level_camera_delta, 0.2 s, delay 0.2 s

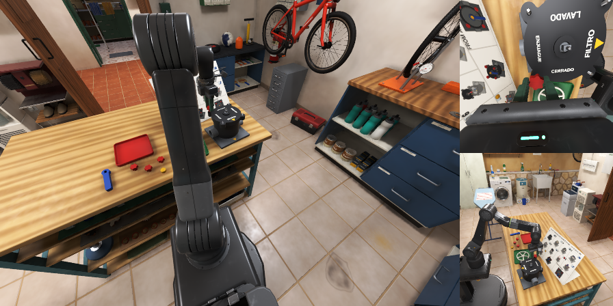R -102 423 697, 0 100 0, 56 0 -83, 30. Base. Camera 586, 0 74 67, 100 0 0

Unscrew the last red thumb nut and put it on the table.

R501497500500420500471 B500500500
